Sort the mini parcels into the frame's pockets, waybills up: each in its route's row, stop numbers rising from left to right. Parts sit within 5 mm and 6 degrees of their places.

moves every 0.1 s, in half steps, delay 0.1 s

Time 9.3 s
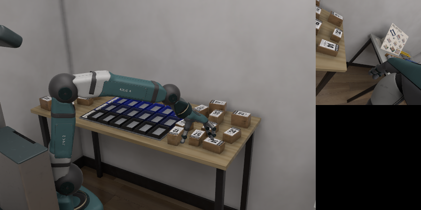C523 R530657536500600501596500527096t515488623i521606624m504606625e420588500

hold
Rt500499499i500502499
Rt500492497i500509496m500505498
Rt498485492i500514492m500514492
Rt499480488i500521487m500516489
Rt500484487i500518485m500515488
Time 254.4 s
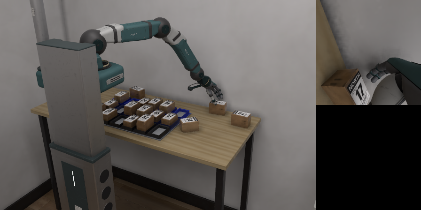C523 R578687698545587479542500591078t515500624i521593625m504594625e498571652

R500508500t500506500i500495500m500495500
R500512500
R500512500t500506500i500495500m500495500
R500512500t500506500i500495500m500495500
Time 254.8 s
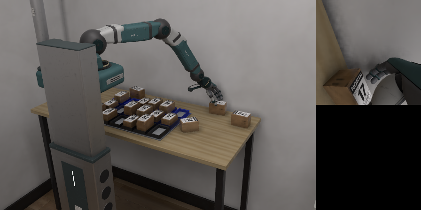C523 R578689698545587479543500591068t515506624i521588625m504589625e498573652

R500512500t500505500i500495500m500495500
R500512500t500505500i500495500m500495500
R500512500t500505500i500495500m500495500
R500512500t500504500i500495500m500495500
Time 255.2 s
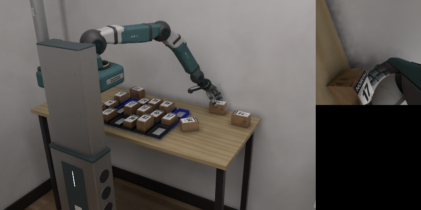C523 R579691698545587479543500591055t515512624i521582625m504583626e498576652

R497512501t500504500i500495500m500495500
Rt500500501i500499500m500499500
Rt501506500i500497500m500499500
Rt501513499i500493499m500497499
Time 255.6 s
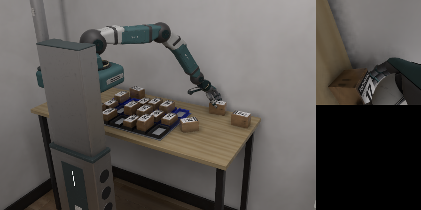C523 R578693698545587479542500591050t515515625i521580625m504580625e498577652

Rt502516498i500490499m500495499
hold
Rt501517498i499489499m500493499
R500502500499498497500
R498504499494488485500
R497508498488478473500
R494510499486472463500
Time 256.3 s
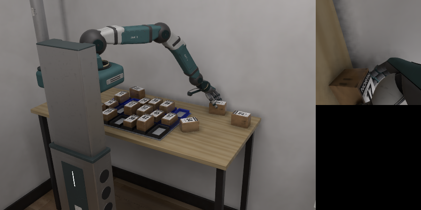C523 R578693698554581480535500594050t515515625i520579625m504580626e498577652

R492512498486472456500
R492512498488474452500
R493512496490480456500t501513498i501492499m500495499
R497508498493488471500t500504500i500497500m500498500
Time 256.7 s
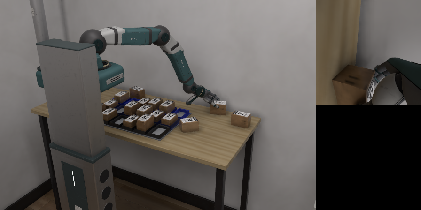C523 R578693698580559486518499598050t515514625i520579625m504580626e497583653

R498504499t500499500i500501500m500501500
Rt500497500i500503500m500503500
R500500500t500495500i500505500m500505500
Rt501486500i500514500m500512500
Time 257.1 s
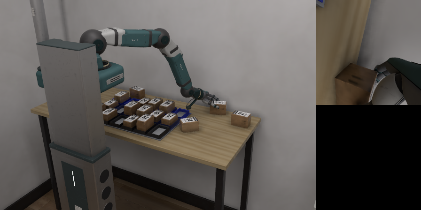C523 R578694697583554486516500599057t515511625i520583625m504583626e497584653

Rt501489500i501510500
Rt500494499m500506499
hold
R500494500502502501500
